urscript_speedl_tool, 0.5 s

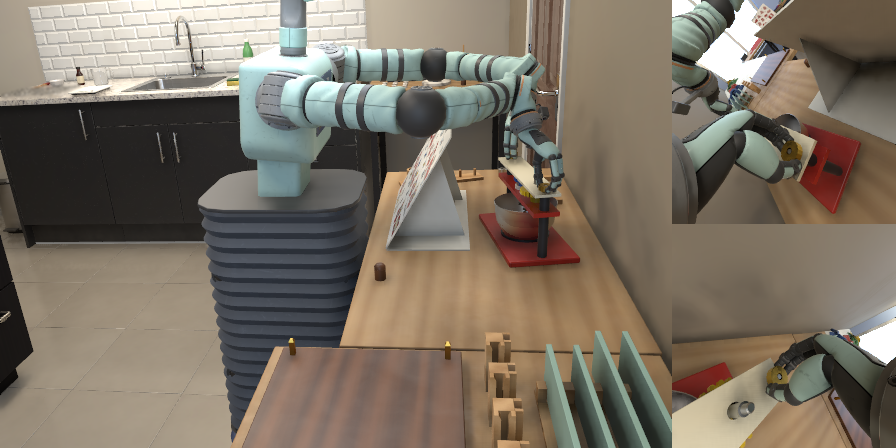R 398 430 1238, 0 100 -1, 36 -1 -93, 20, tips 13 23 104, 20 56 105, 5 57 105. L 398 431 1493, 2 100 -1, 40 0 92, 21, tips 13 -23 103, 21 -57 106, 6 -55 105. Base. Camera 605, -3 36 93, 100 7 0

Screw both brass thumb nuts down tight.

speedl(in_tool([-0.002, 0.003, 0.000, 0.00, 0.00, -0.26]), a=5) # right
rq_move(188) # right
set_thumb([0.000, -0.023, 0.005]) # right
set_index([0.002, 0.010, 0.002]) # right
set_middle([-0.001, 0.012, 0.004]) # right
speedl(in_tool([0.004, 0.001, 0.000, 0.00, 0.03, -0.28]), a=5) # left
rq_move(189) # left
set_thumb([0.000, 0.015, 0.002]) # left
set_index([0.003, -0.017, 0.004]) # left
set_middle([0.000, -0.013, 0.004]) # left
set_base([0.000, 0.000, 0.000])
